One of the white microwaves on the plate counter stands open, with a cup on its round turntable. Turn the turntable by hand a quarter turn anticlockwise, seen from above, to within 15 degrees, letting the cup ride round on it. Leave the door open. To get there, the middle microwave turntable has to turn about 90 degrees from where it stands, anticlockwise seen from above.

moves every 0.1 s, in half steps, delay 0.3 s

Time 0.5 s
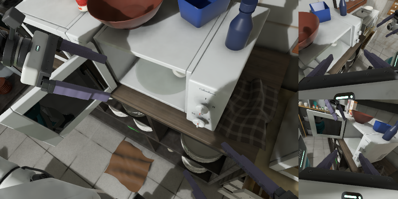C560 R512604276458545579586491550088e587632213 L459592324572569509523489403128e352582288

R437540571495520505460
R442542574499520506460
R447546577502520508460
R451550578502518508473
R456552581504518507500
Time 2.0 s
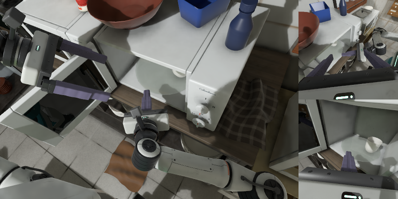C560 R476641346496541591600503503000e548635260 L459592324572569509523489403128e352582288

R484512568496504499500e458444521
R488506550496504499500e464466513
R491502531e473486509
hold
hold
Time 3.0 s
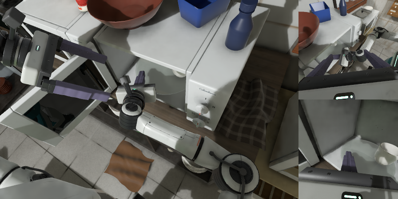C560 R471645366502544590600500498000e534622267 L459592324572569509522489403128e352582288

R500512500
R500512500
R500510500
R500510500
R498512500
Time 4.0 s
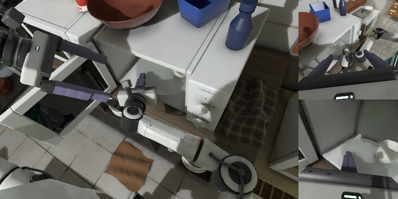C560 R472648366502543590600500498000e535624267 L459592324572569509522489403128e352582288

hold
hold
R502504493500504500500
R507506486500508500500e502486500
R517506475500514500500e500472502
R526506465500522500500e498470500
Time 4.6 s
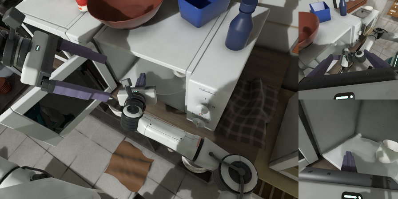C560 R472648365503544590600500497000e534624267 L459592324572569509522489403128e352582288

R538506460498528500500e494466501
R546506460498530500500e496460499
R555506464498532499500e492466500
R562506468498534499500e494480499
R567508477498536500500e492482500
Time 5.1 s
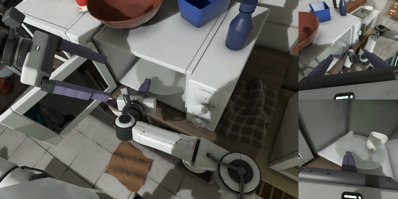C560 R480648356521543588597501476000e534615267 L459592324572569509522489403128e351582288

R570508485500536500500e488480501
R569508495500534500500e488482501
R566508502498532500500e484484502
R558508510498530500500e478488503
R550508512498526500500e480492503
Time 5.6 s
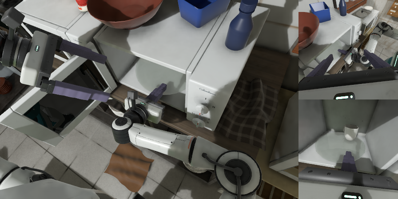C560 R497648351548542577585501447000e532609267 L459592323572569509522489403128e352582288

R536508512498518500500e486502503
R525508508498512500500
R512508505
hold
hold
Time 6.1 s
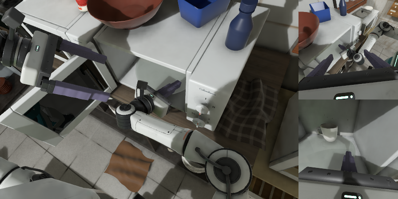C560 R508648353563542566572500431000e527608267 L459592324572569509522489403128e352582288

R498496499498496500500
R491486496498492500500
R481480488500484502500
R468480479500476502540
R458484471500472500540
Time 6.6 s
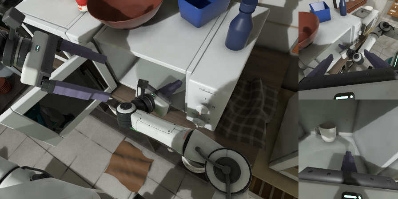C560 R508647353561542567574500433000e528607267 L459592324572569509522489403128e352582288

R451490467500468500540
R445492462500466500540
R445494460500468500540
R446498458500468500540
R446498456498466500540
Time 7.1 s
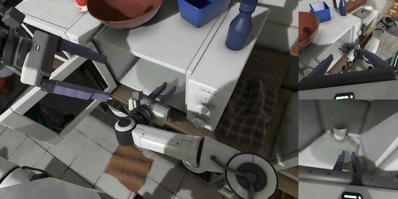C560 R496643345540542582590500456046e538602263 L459592324572569509522489403128e352582288

R448496455498466500540
R450496455500468500522e523490486
R457496461500472500500e519490487
R468496471500478500500e516490488
R484498485e509496494
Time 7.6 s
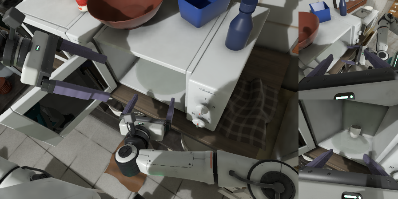C560 R481642332513542590599500486128e545600260 L459592324572569509522489403128e352582288

hold
hold
R500500500
hold
hold
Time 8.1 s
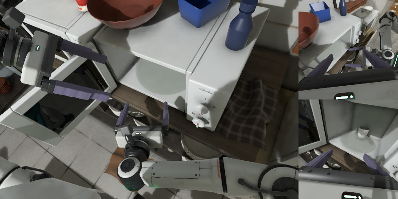C560 R477642328504542591600500496128e547599258 L459592324572569509522489403128e352582288

hold
hold
hold
hold
hold
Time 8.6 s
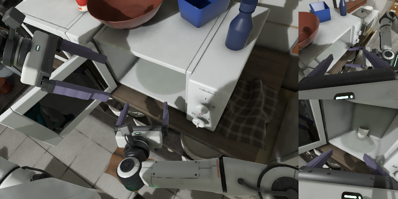C560 R477642328504542591600500496128e547599258 L459592324572569509522489403128e352582288

done
